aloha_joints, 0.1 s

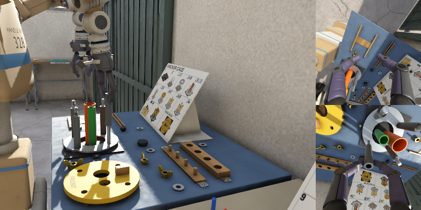R joints 116 1 -108 109 -65 8 93, 350 -52 187, 17 4 -99, -26 97 0, 15, tips 0 -16 146, 0 16 146. L joints 129 47 -118 130 -74 20 20, 307 301 221, 0 0 -100, 86 50 0, 38, tips 0 28 146, 0 -27 146. Torso joints 547. Base. Camera 182 -869 367, 38 89 -24, 92 -38 3
[2.251, 0.814, -2.063, 2.274, -1.298, 0.345, 0.352, 0.30, 0.000, 0.028, 0.146, 0.000, -0.027, 0.146, 2.028, 0.012, -1.893, 1.899, -1.139, 0.148, 1.626, 0.12, 0.000, -0.016, 0.146, 0.000, 0.016, 0.146, 0.547, 0.000, 0.000, 0.000]

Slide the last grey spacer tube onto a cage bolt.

[2.250, 0.814, -2.063, 2.275, -1.297, 0.344, 0.353, 0.30, 0.000, 0.028, 0.146, 0.000, -0.027, 0.146, 1.946, -0.008, -1.954, 1.890, -1.102, 0.051, 1.624, 0.00, 0.000, -0.002, 0.139, 0.000, -0.004, 0.137, 0.547, 0.000, 0.000, 0.000]
